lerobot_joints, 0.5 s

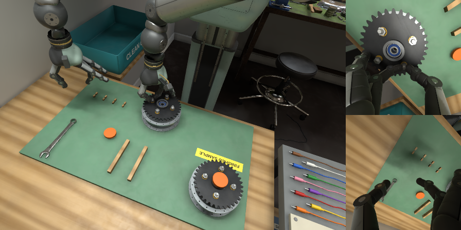R joints 115 64 -127 110 -74 6 3, 466 -391 145, -1 0 -100, -64 77 0, 58, tips 0 -39 145, 23 103 129, 0 37 146, -23 101 131. L joints 106 -15 -117 96 -57 12 -16, 381 -135 102, 0 0 -100, 80 -60 0, 3, tips 0 13 143, 23 -79 145, 0 -8 144, -23 -86 142. Torso joints 762. Base. Camera 869 65 626, -64 -15 -76, -34 94 10
{"right_j1.pos": 115.2, "right_j2.pos": 64.1, "right_j3.pos": -126.8, "right_j4.pos": 109.6, "right_j5.pos": -73.5, "right_j6.pos": 5.6, "right_j7.pos": 2.9, "right_grip.pos": 46, "right_thumb_x.pos": 0.0, "right_thumb_y.pos": -38.8, "right_thumb_z.pos": 145.1, "right_index_x.pos": 23.0, "right_index_y.pos": 102.8, "right_index_z.pos": 128.9, "right_middle_x.pos": 0.0, "right_middle_y.pos": 36.8, "right_middle_z.pos": 146.4, "right_ring_x.pos": -23.0, "right_ring_y.pos": 101.0, "right_ring_z.pos": 130.7, "left_j1.pos": 105.8, "left_j2.pos": -15.4, "left_j3.pos": -117.0, "left_j4.pos": 95.7, "left_j5.pos": -57.5, "left_j6.pos": 12.2, "left_j7.pos": -16.2, "left_grip.pos": 3, "left_thumb_x.pos": 0.0, "left_thumb_y.pos": 13.2, "left_thumb_z.pos": 142.8, "left_index_x.pos": 23.0, "left_index_y.pos": -78.7, "left_index_z.pos": 144.7, "left_middle_x.pos": 0.0, "left_middle_y.pos": -8.0, "left_middle_z.pos": 143.6, "left_ring_x.pos": -23.0, "left_ring_y.pos": -85.7, "left_ring_z.pos": 142.2, "t1.pos": 761.9, "forward.pos": 0.0, "left.pos": 0.0, "turn_left.pos": 0.0}

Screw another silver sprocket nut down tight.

{"right_j1.pos": 115.3, "right_j2.pos": 64.2, "right_j3.pos": -126.8, "right_j4.pos": 109.8, "right_j5.pos": -73.6, "right_j6.pos": 5.6, "right_j7.pos": 3.0, "right_grip.pos": 46, "right_thumb_x.pos": 0.0, "right_thumb_y.pos": -38.4, "right_thumb_z.pos": 145.1, "right_index_x.pos": 23.0, "right_index_y.pos": 102.9, "right_index_z.pos": 128.6, "right_middle_x.pos": 0.0, "right_middle_y.pos": 37.2, "right_middle_z.pos": 146.4, "right_ring_x.pos": -23.0, "right_ring_y.pos": 102.7, "right_ring_z.pos": 129.1, "left_j1.pos": 106.2, "left_j2.pos": -15.3, "left_j3.pos": -116.8, "left_j4.pos": 96.1, "left_j5.pos": -57.6, "left_j6.pos": 12.1, "left_j7.pos": -16.2, "left_grip.pos": 7, "left_thumb_x.pos": 0.0, "left_thumb_y.pos": 15.6, "left_thumb_z.pos": 142.8, "left_index_x.pos": 23.0, "left_index_y.pos": -80.7, "left_index_z.pos": 143.7, "left_middle_x.pos": 0.0, "left_middle_y.pos": -11.6, "left_middle_z.pos": 143.5, "left_ring_x.pos": -23.0, "left_ring_y.pos": -87.6, "left_ring_z.pos": 141.4, "t1.pos": 761.8, "forward.pos": 0.0, "left.pos": 0.0, "turn_left.pos": 0.0}
